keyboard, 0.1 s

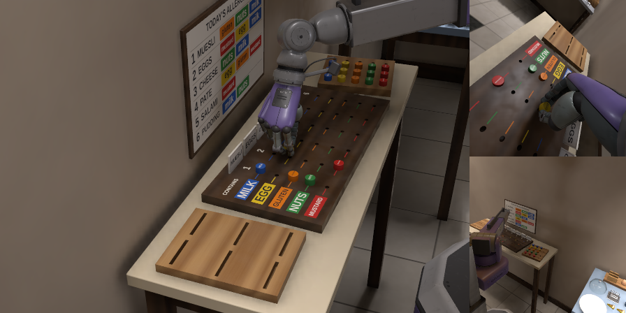R 101 690 1127, 11 97 22, -43 24 -87, 13, tips 15 33 122, 24 61 122, 6 63 123, -8 29 64, -17 31 57. Base. Camera 742, -1 54 84, 100 2 0

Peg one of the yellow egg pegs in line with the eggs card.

> x13
